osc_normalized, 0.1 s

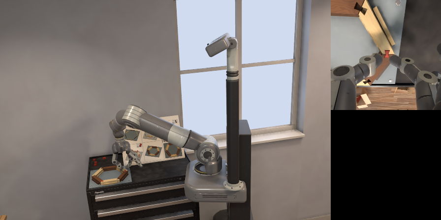R 587 -305 65, -3 0 -100, -95 -30 3, 12, tips 0 -18 176, 30 99 174, 0 17 178, -30 104 172. Base. Camera 15 1476 1007, 15 -94 -30, -99 -13 -7

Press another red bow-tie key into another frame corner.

[0.027, 0.008, -0.013, 0.000, 0.000, 0.000, 0.80, 0.000, 0.000, 0.000, 0.000, 0.021, -0.018, 0.000, 0.000, 0.000, 0.000, 0.015, -0.014, 0.000, 0.000, 0.000]
